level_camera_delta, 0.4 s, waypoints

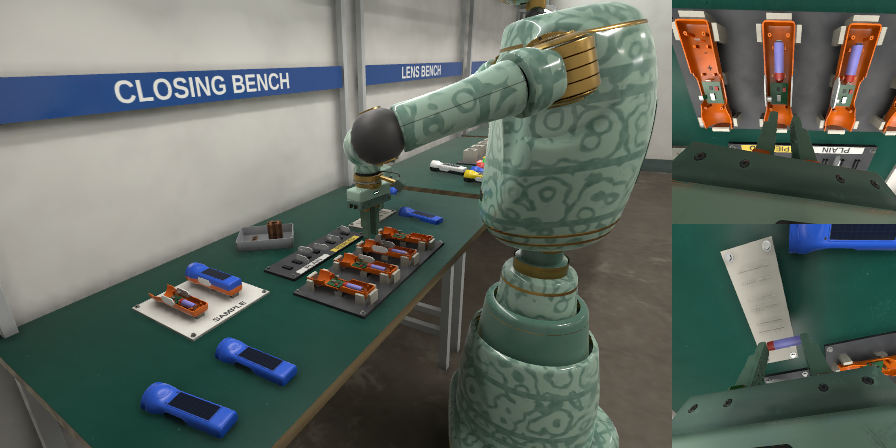R 95 386 1198, -1 100 -1, 81 0 -58, 45. L 67 379 953, 1 100 0, -73 1 -68, 18. Base. Camera 452, -2 35 94, 100 5 0

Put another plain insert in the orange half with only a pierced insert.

R573493349500500499492 L405505536499464500499 B500500500
